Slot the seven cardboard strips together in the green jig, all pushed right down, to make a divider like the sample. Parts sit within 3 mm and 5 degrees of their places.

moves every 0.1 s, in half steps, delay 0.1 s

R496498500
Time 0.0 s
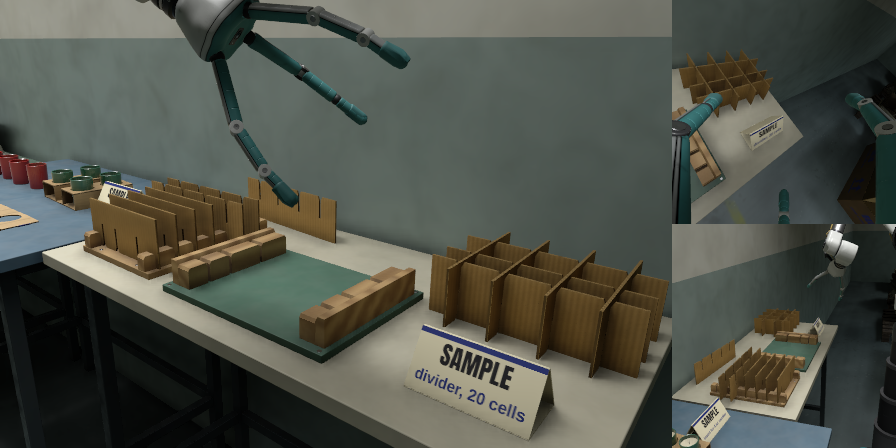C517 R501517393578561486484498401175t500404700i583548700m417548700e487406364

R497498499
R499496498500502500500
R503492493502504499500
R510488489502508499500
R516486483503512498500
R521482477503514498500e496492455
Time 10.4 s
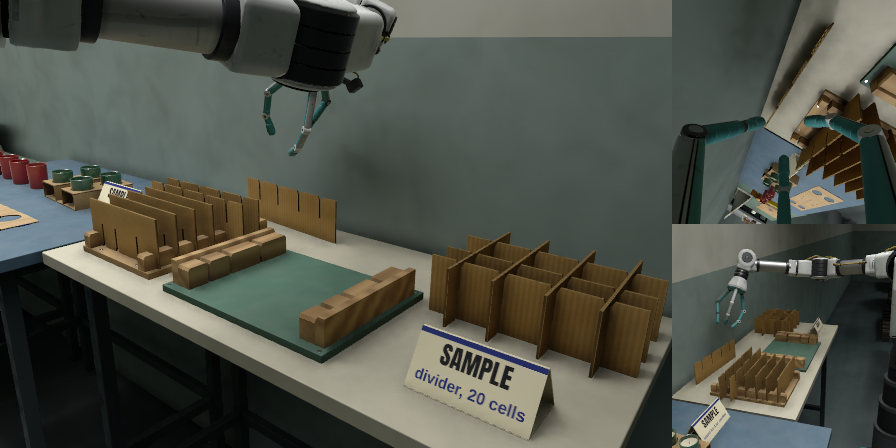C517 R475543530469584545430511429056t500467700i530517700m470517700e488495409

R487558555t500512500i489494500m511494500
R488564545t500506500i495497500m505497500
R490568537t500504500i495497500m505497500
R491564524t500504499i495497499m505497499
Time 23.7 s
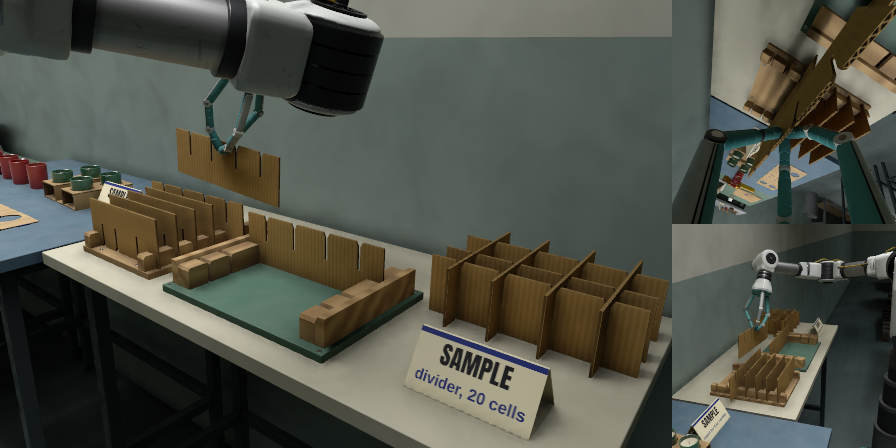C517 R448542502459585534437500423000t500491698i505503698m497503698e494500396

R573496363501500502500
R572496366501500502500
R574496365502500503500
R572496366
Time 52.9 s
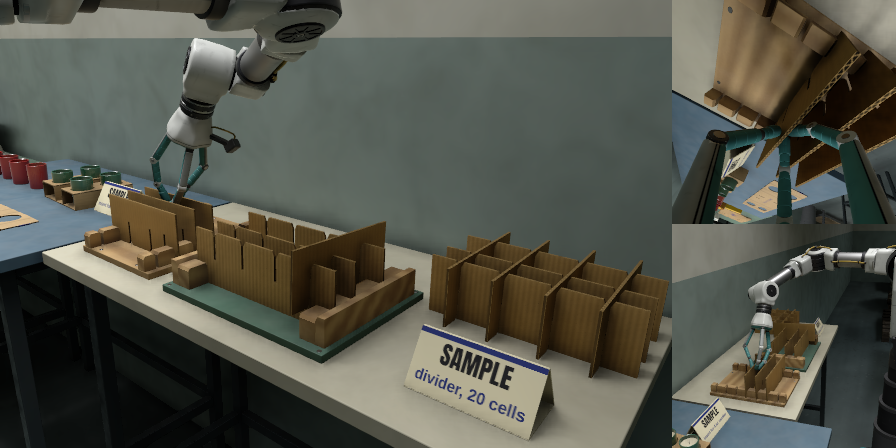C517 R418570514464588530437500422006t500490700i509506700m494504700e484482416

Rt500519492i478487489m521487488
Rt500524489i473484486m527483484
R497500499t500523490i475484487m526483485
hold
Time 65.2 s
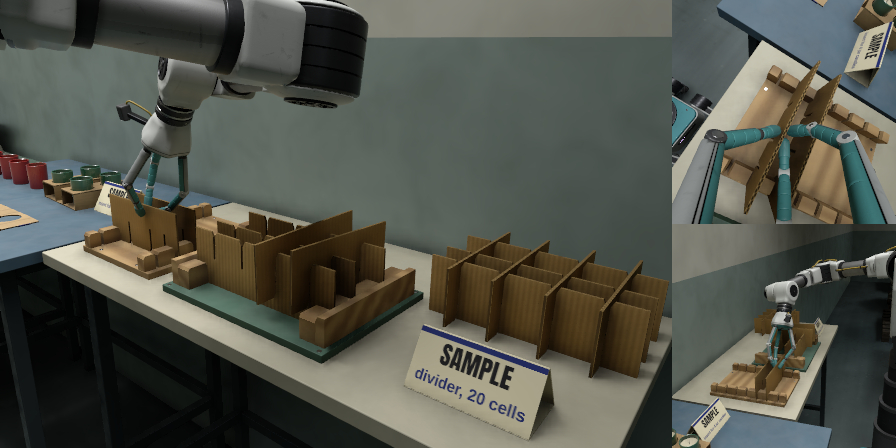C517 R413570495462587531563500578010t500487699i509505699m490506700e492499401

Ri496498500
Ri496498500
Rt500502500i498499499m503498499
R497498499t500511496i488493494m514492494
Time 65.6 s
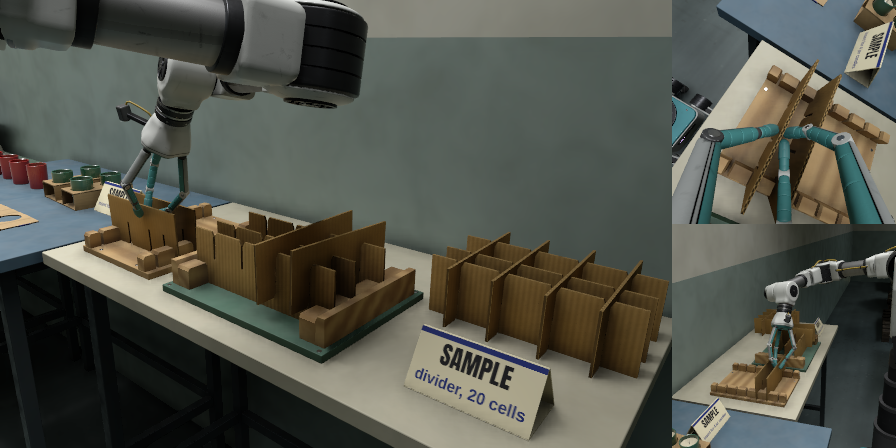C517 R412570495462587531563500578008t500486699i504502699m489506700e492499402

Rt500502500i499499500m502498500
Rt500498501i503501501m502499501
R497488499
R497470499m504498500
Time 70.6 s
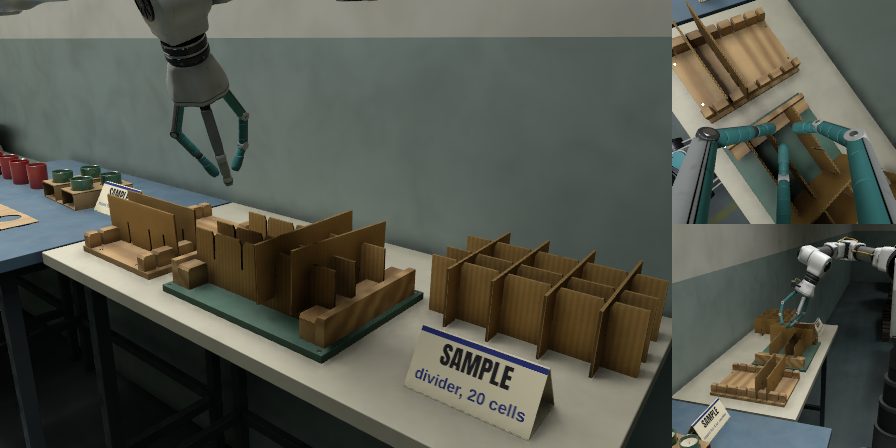C517 R453546469510587548598499481025t500481699i516509699m484509700e503476366

R433514544501448502500
R433512544501448502500
R433512544501448502500
R433512544500448500500
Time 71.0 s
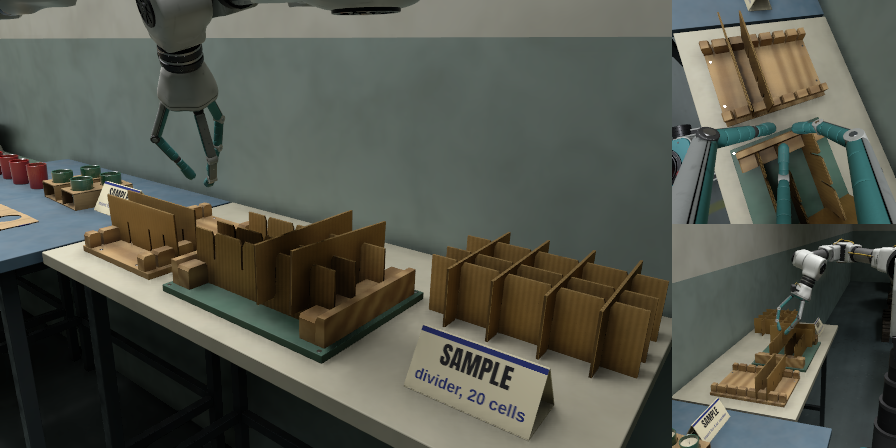C517 R443548475496588548600500509025t500481699i516509699m484509700e502478373

R434512545502448499500e492518547
R434512545502448499500e489518551
R434514545503448501500e486522553
R432514546501448502500
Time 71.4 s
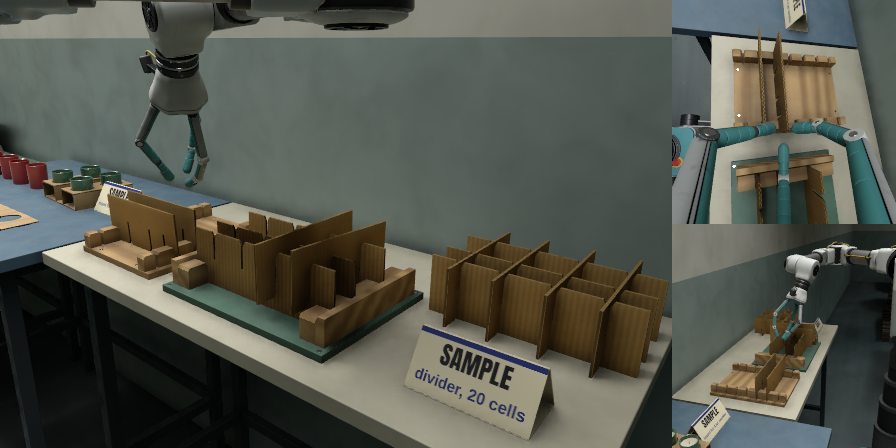C517 R433550481485588546595500532024t500481699i516509699m484509700e500481381

R432516546500448500500
R432520546500448500500
R434524545500450500500
R439530542501454502500
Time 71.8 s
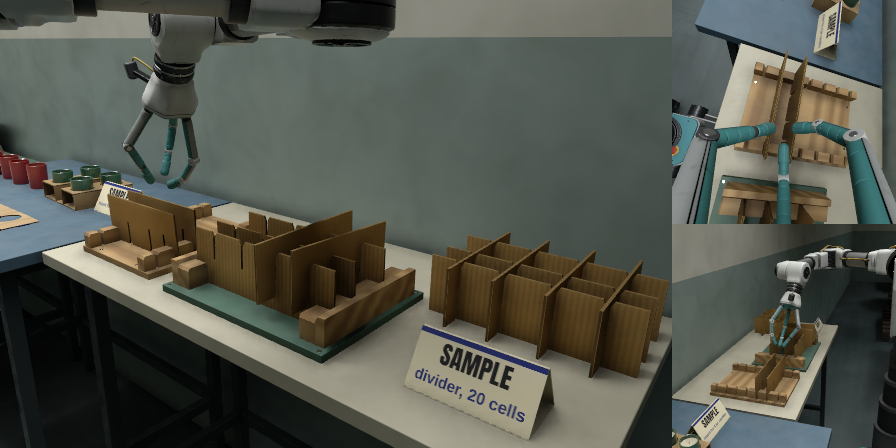C517 R421553489471588539580500560024t500481699i516509699m484509700e497485392

R450534533501464502500
R464534522502474499500
R479526511
hold
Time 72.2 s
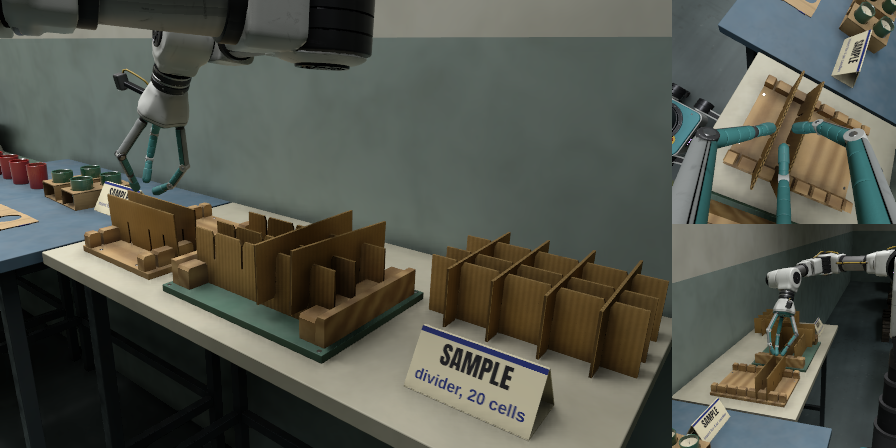C517 R413558494463587532566500575024t500481699i516509699m484509700e493490401

R494506501500498500500
hold
hold
hold
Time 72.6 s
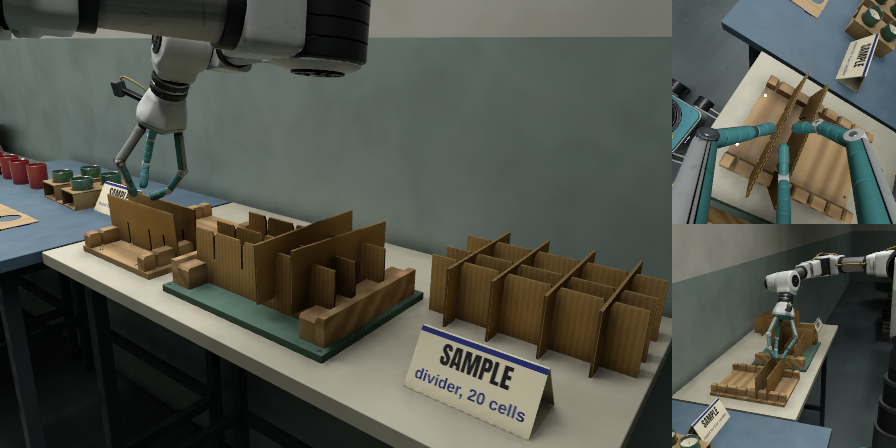C517 R412560494463588531563500577024t500481699i516509699m484509700e493492402

R498510501
R499526503
R499542503
R499548503t500502500i498499500m503499500
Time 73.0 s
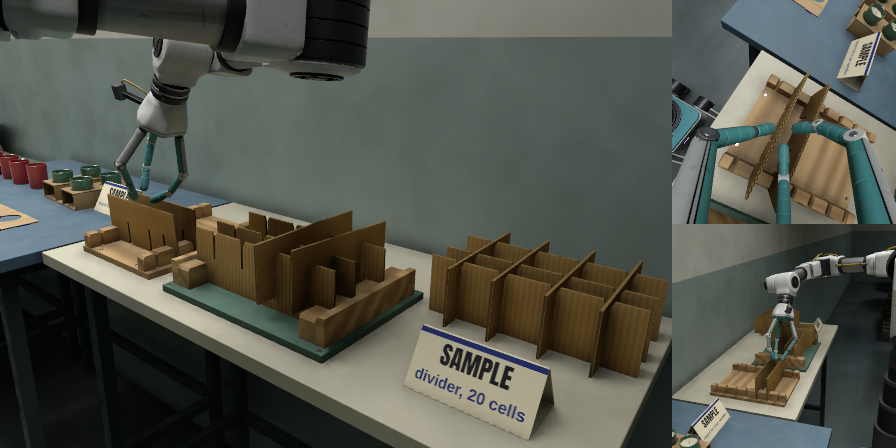C517 R412562495463587531563500577024t500481699i516509699m484509700e493493402

R498544501t500504500i496498500m505498500
R496534498i496498500
R496520498t500504500i496498500m504497500
R493510497t500504500i496498500m504497500
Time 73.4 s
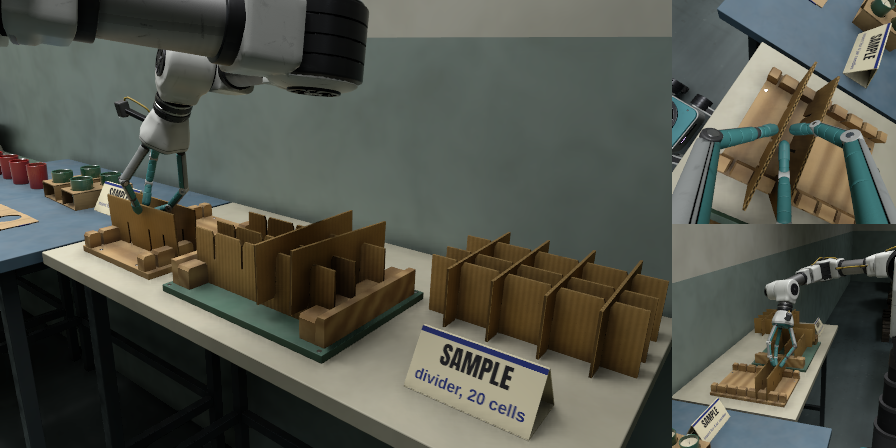C517 R412569495463587531563500577016t500485699i512507699m488507700e492496402

Rt500504500i496498500m504497500
Rt500504500i496498500m505498500
R497500499t500504500i496497500m505498500
Rt500499500i496497500m505497500
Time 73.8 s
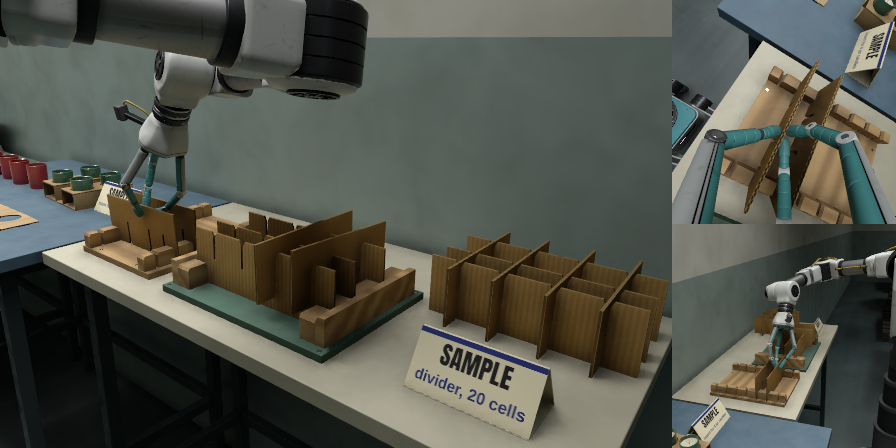C517 R412570495463587531563500577006t500490699i508505699m493505700e492497402

Ri500499500m505496499
Rt500509497i491494496m510493495
Rt500518493i480488490m520488489
Rt500524490i472484484m527483483
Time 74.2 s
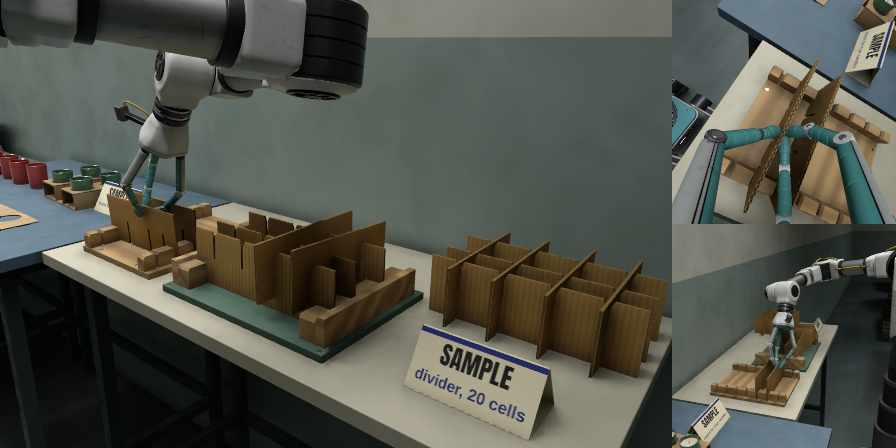C517 R412570495463587531563500577001t500490699i506503699m496503699e492497402

R497494499m527483484
R497480499
R497458499m526484485
R496426500e506460499
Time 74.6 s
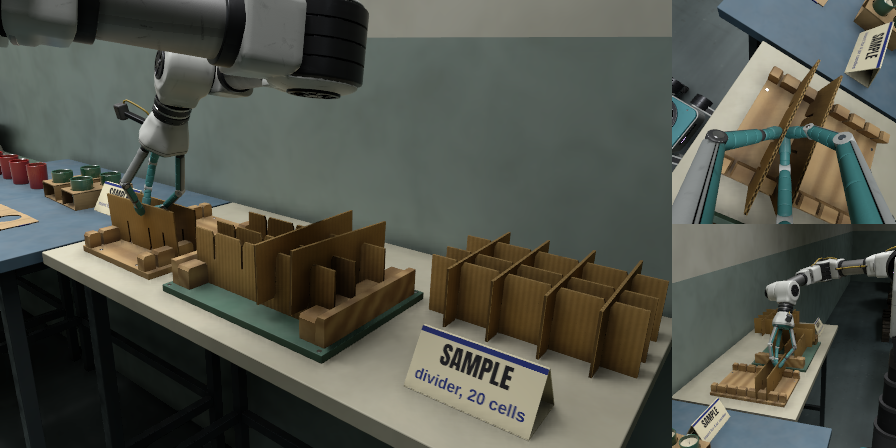C517 R412569495463587531563500577000t500492698i505503698m497503699e492497402

R497398499e508444498
R504374495500504500500e513430487
R514368489500512500500i473485486
R529388475500524500500
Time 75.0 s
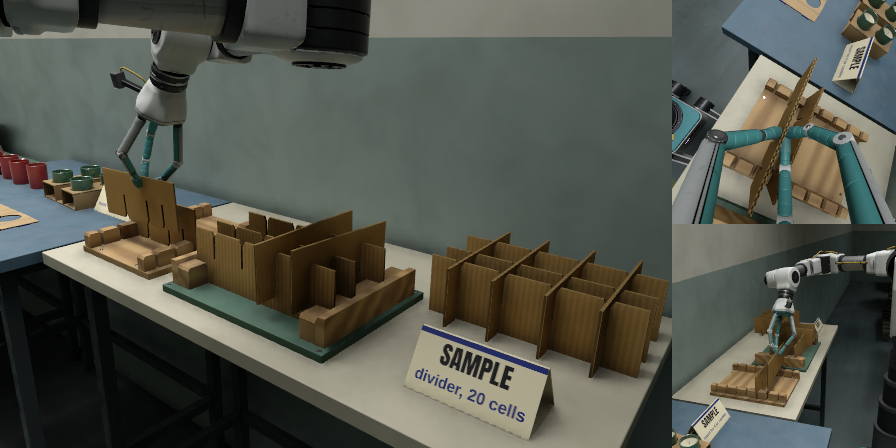C517 R412557495463587531564500577000t500492698i505503698m497503699e493490402

R542418465500536500500
R553452456500544500500
R559474454500550500500
R560490453500552500500
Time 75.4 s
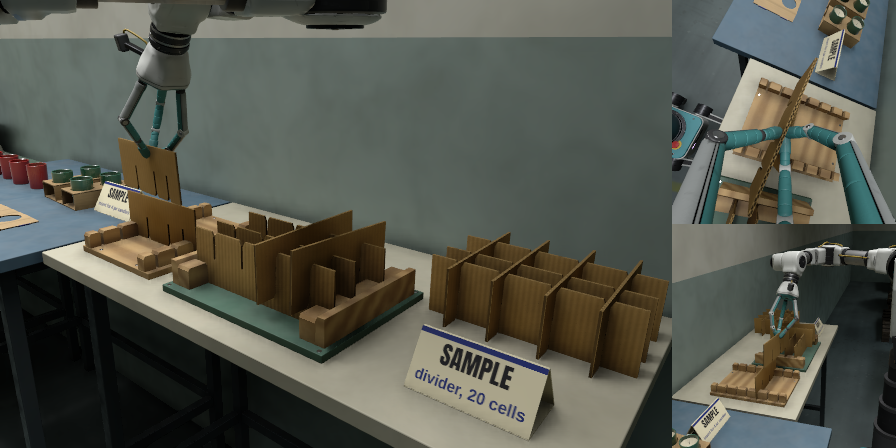C517 R420542490469587538577500564000t500492698i505503698m497503699e496480395

R559498454500552500500
R559500454500550500500
R560500456500550500500e515478432
R560500456500550500500
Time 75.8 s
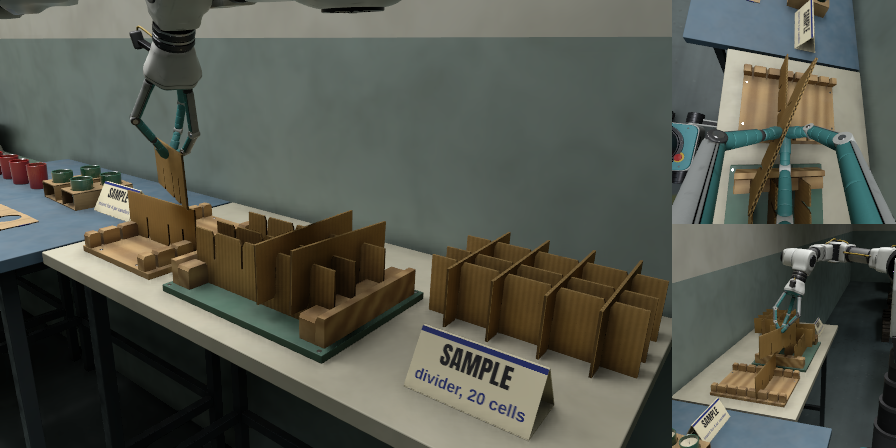C517 R430541483480587545591500540000t500492698i505503698m497503699e500477384

R560500456500552500500
R559502454499552498500
R559502454497552499500
R560500456499552498500
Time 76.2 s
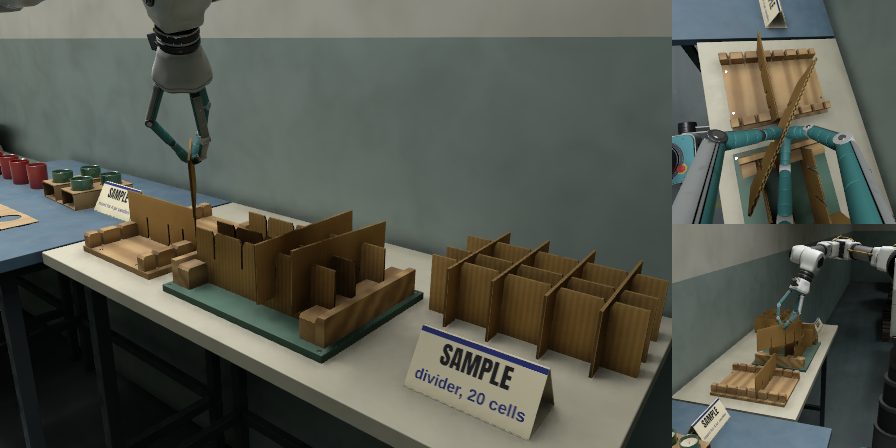C517 R441542477493587549599500514000t500492698i505503698m497503699e502474374

R561500458500552500500
R558500457500550500500
R561502458500550500500
R559500459499550498500e504492460
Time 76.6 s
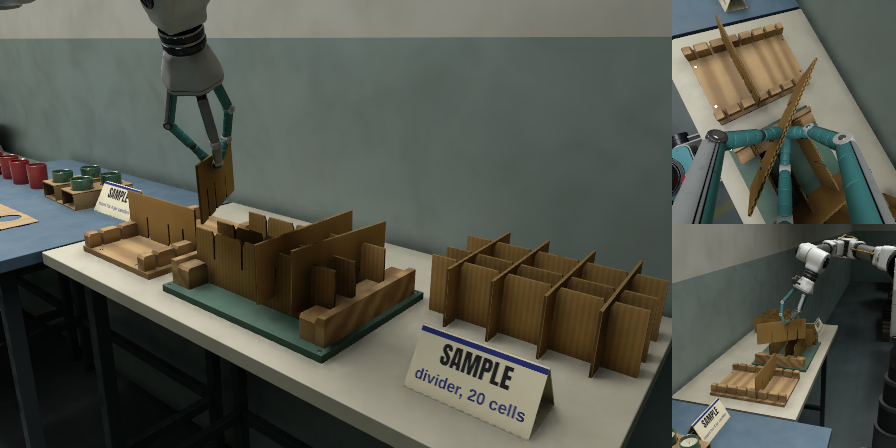C517 R450542471504587549600500491000t500492698i505503698m497503699e502473367

R559500459499552498500e503492463
R559500459499552498500e502492468
R559500459499552498500e503496467
R557502460499550498500e503500470
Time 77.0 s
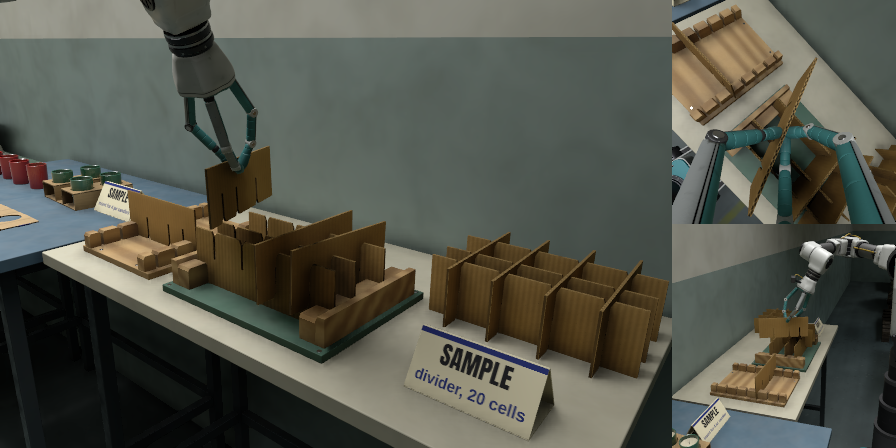C517 R461543463519587545592500461000t500492698i505503698m497503699e502472362

R553500465500546500500e504500472
R540500470500536500500e501500476
R531500478500528500500
R518498487
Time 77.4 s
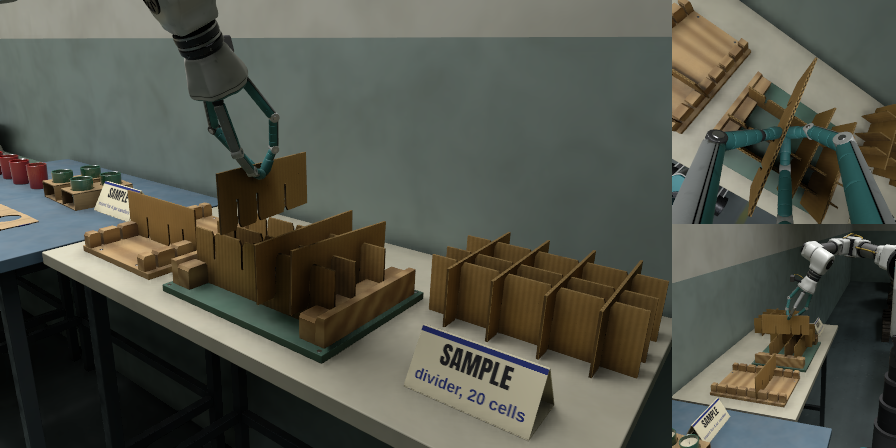C517 R470543458528587540581500441000t500492698i505503698m497503699e502472359

hold
R501498497499504498500
hold
hold
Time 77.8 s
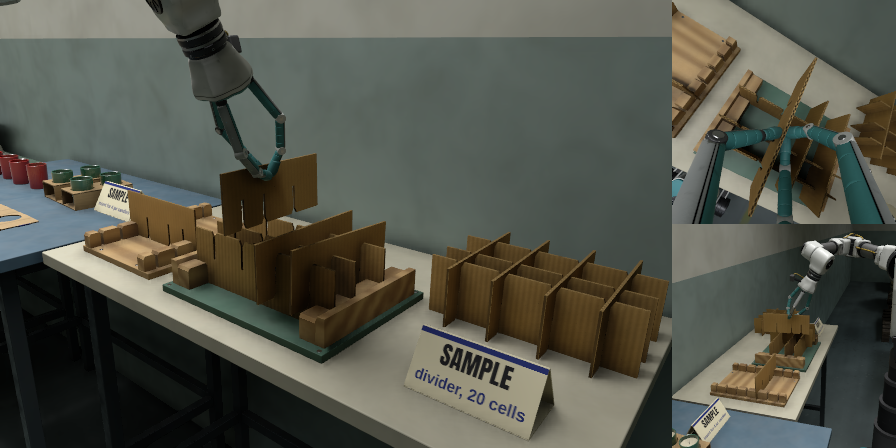C517 R472543456531587538578500437000t500492698i505503698m497503699e502471358

hold
R494504499501502502500
R496512498504506502500
R496518498505508504500
R495522496505508504500
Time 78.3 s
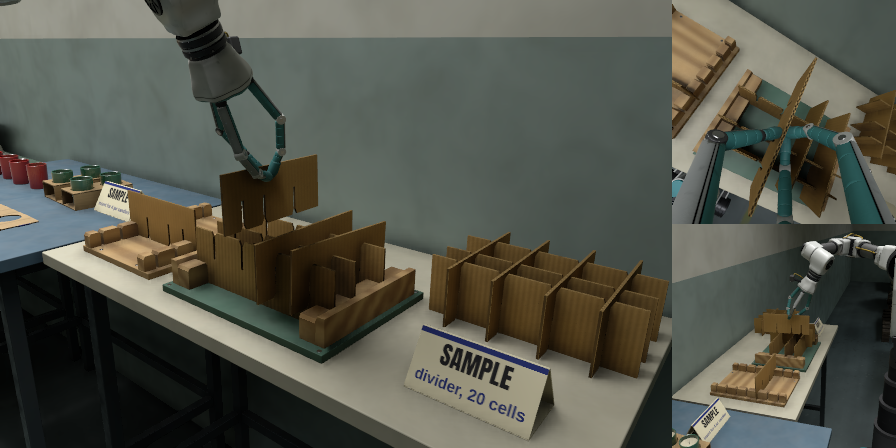C517 R472544456531587538577500436000t500492698i505503698m497503699e502472358

R496528498
R496536498
R497550499
R497560499
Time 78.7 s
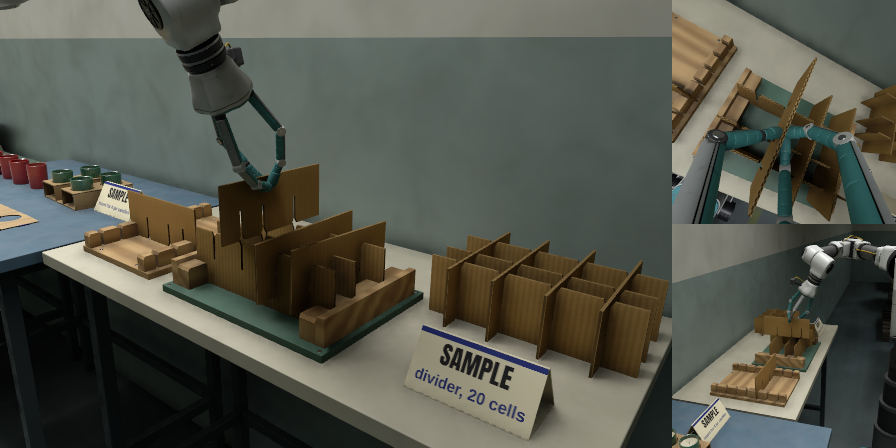C517 R472548456531587539575503434000t500492698i505503698m497503699e503474358

R497560499
R497556499
R497550499
R497546499e501518497
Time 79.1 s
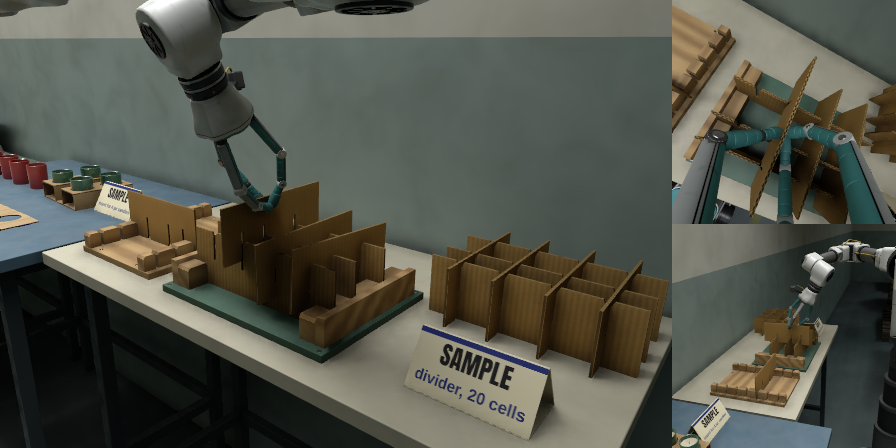C517 R472557456531587539574503433000t500492698i505503698m498503699e503479358

R497540499
R497534499
R497526499
hold
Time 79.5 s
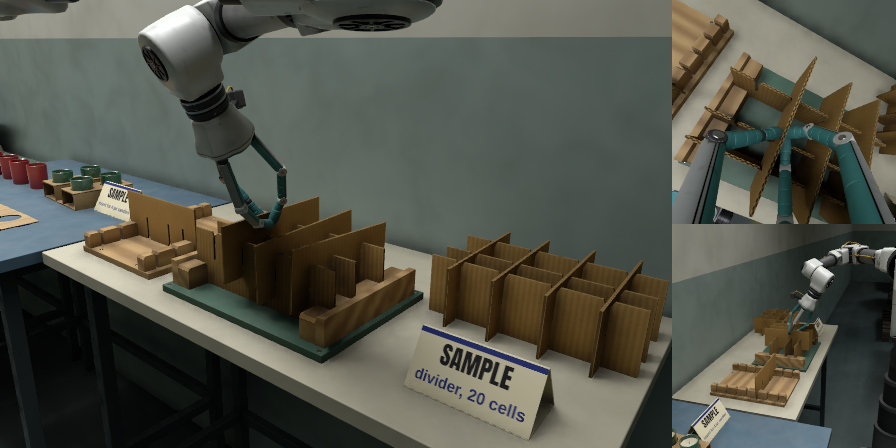C517 R472562456531587539574503433000t500492698i505503698m498503699e503481359

hold
hold
hold
hold
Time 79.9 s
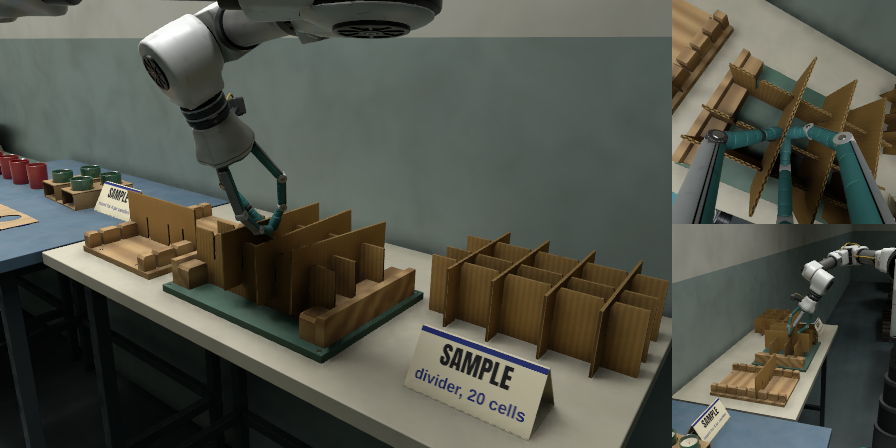C517 R472565456531587539574504433000t500492698i505503698m498503699e503482359

R497498499t500516494i480488490m520487490
R499498498t500505498i493496497m507496497
Rt500499500i501500500m499500500
R499496498t500499500i501501500m499501500
R499494498t500499500i501501500m499501500
R499490498t500499500i501501500m498501500
R499474498t500495500i505503500m494503500
R497456499t500490500i507504500m490504500
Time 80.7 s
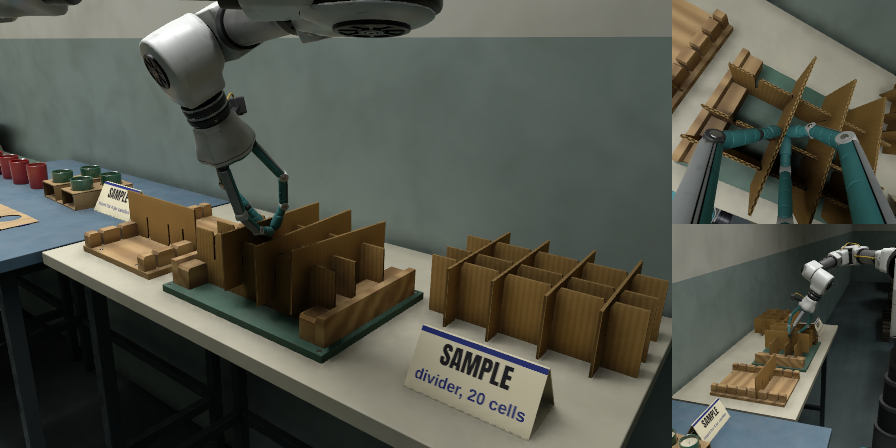C517 R473565455530587539575503433005t500489698i507504699m496505699e503482359

R488432507500492500500i507504500m491504500
R477418519500482500500t500497501m494502500
R463428532502468499500t500502501
R452450541501458497500e497476511
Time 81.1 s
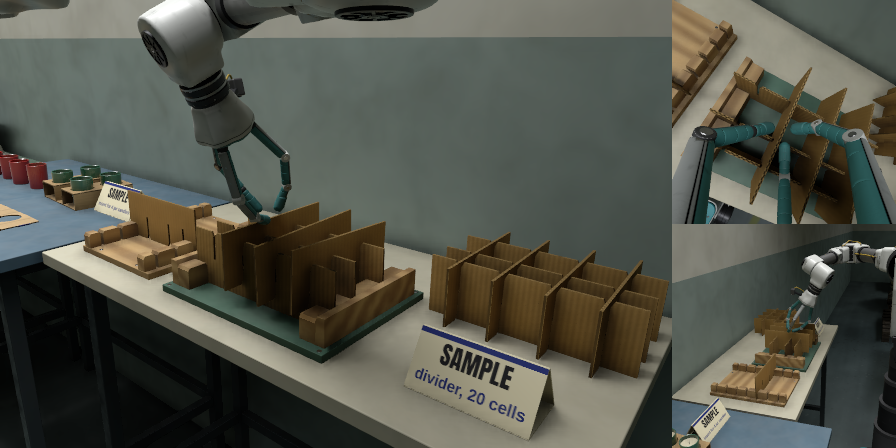C517 R472556456529587540577503436024t500479699i515509699m485509699e503478358

R444476546501452497500e499486517
R442490550501450497500
R440500551502448499500
R442502550502448499500
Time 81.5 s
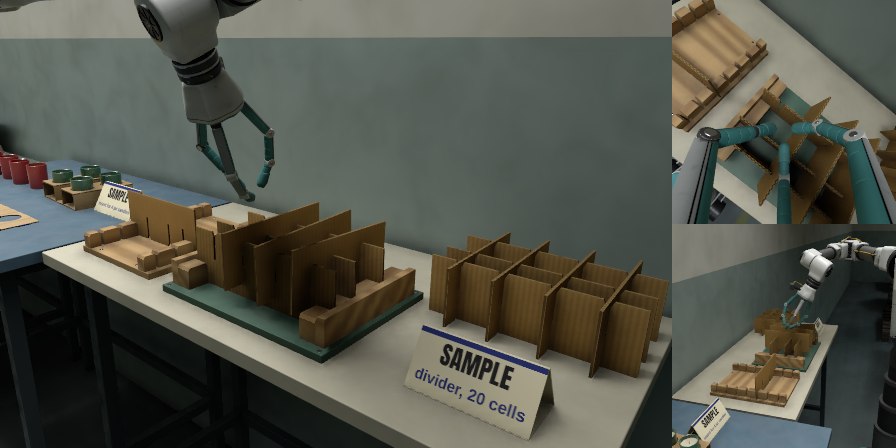C517 R464551463521587545589502455023t500482699i515509699m485509699e503475361

R442504550502448499500
R443504552502448499500
R441504553502448499500
R441504553502448499500
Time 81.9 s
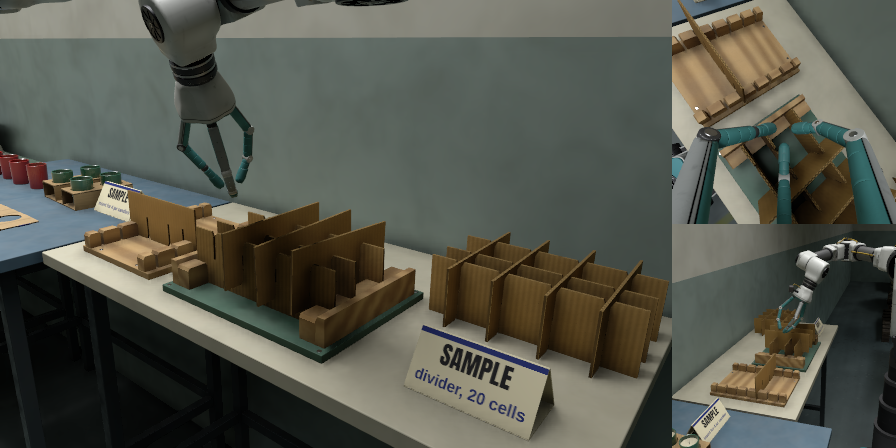C517 R456551470510586549597502477023t500482699i515509699m485509699e503476366

R443504552502448499500e495506538
R443504552502448499500
R444504554501448497500
R442502555501448497500
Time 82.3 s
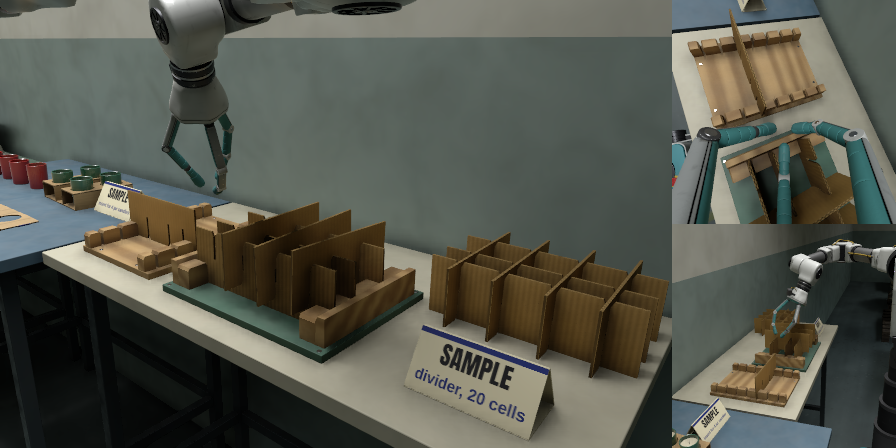C517 R445552479495586550600501508023t500482699i515509699m485509699e502477373

R442504555502448499500
R442504555500448500500
R442506555500448500500
R440504556500446500500
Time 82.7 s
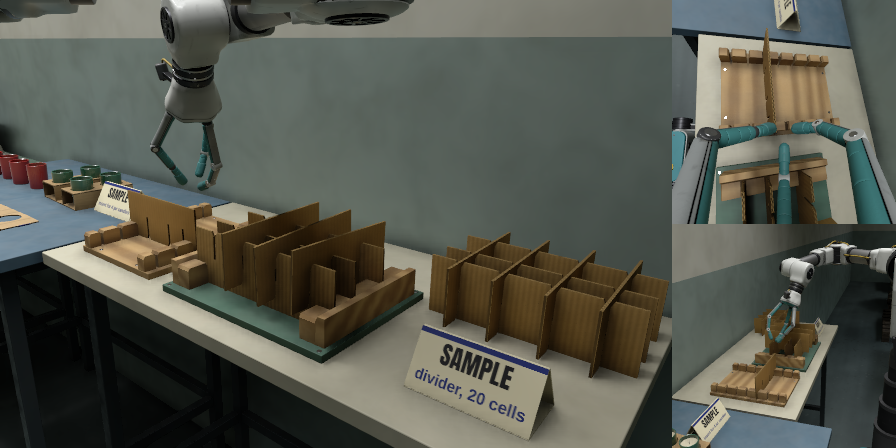C517 R436553487482586547594500535023t500482699i515509699m485509699e500480382

R440508556502446499500
R440510556502448499500
R444516554502450499500
R446522550500454500500e470534566
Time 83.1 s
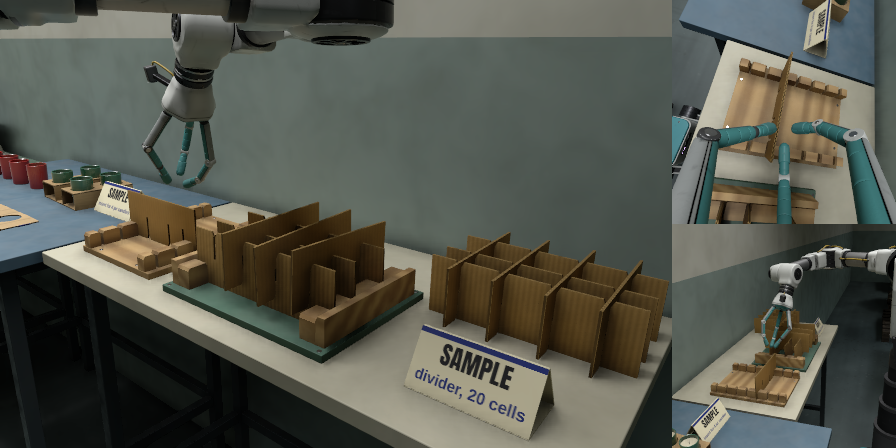C517 R427555495470587540580500560023t500482699i515509699m485509699e497484393

R456528539500462500500
R468530529500474500500
R482522516502484499500
R490512506
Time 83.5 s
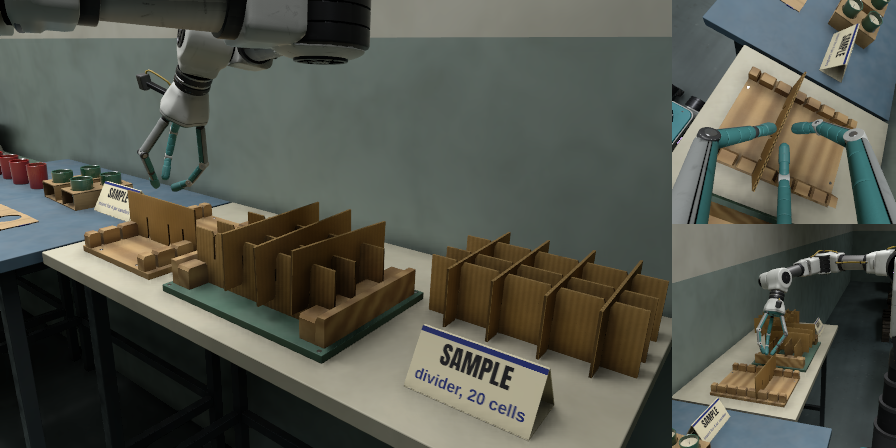C517 R419559502462587532566500576023t500482699i515509699m485509699e493489403

R494504501
hold
hold
hold
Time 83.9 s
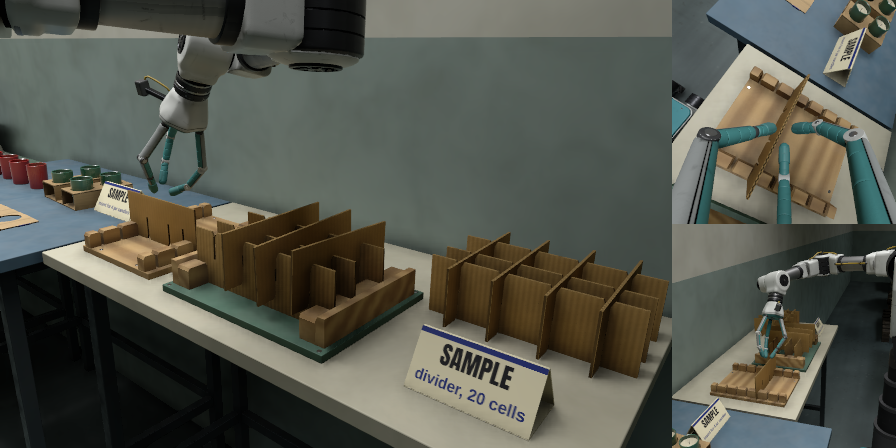C517 R418560503461587532563500578023t500482699i515509699m485509699e492490404

R499512503
R500526504
R500542504497502499500
R499548503t500503500i499499500m502499500
R498544501t500505500i497498500m503498500
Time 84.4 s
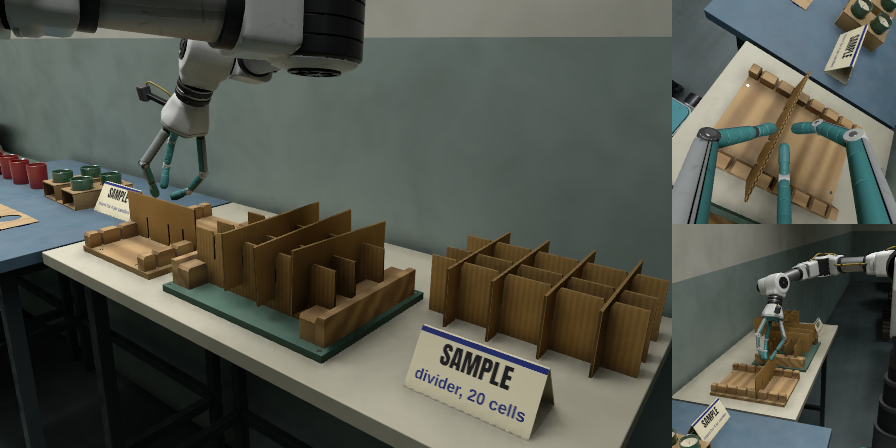C517 R419563503461587531563500578023t500482699i515509699m485509699e491492404

R497534499500500500500t500505500m503498500
R496520498t500505500i497498500m503498500
R496510498t500505500i497498500m503498500
R496504498t500505500i497498500m503498500
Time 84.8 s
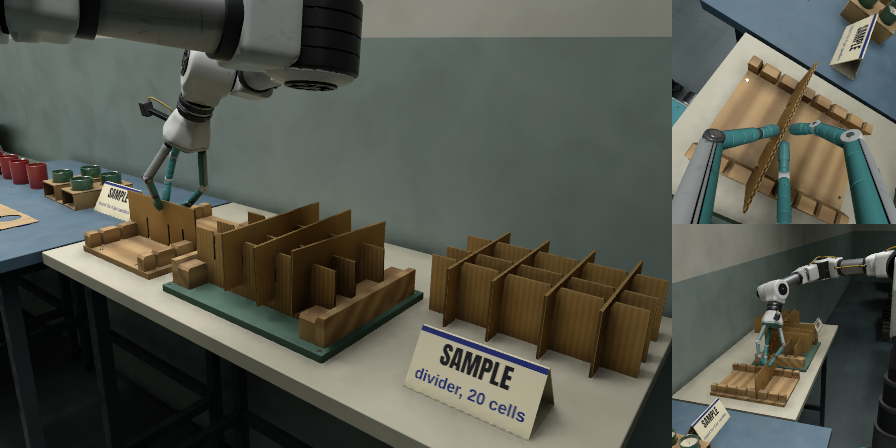C517 R419570503461587531563501577014t500488699i512507699m488507699e491495404

Rt500505500i497498500m503498500
Rt500499500i497498500m504498500
Rt500499500i496498500m499500500
Ri496497500
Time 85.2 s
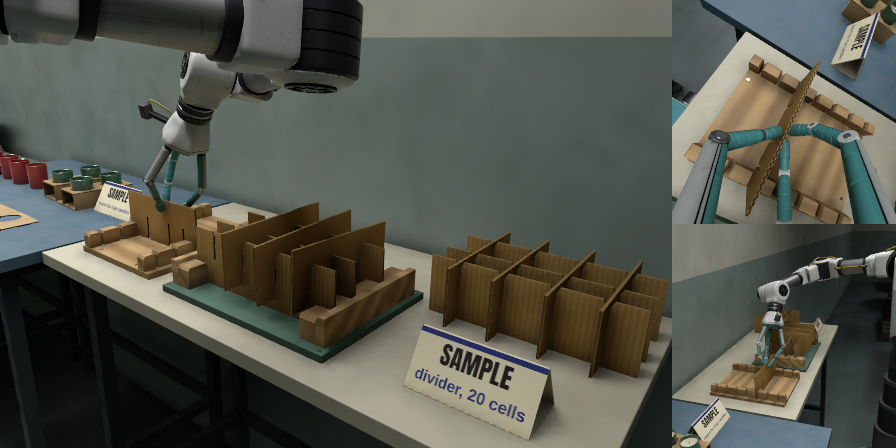C517 R419570503461587531563501577008t500492700i510506699m490506699e491496404

Rt500507498i495497498m506496498
Rt500516494i485491493m518490493
Rt500524490i476485487m527484487
R497494499t500524489i476483486m523484487
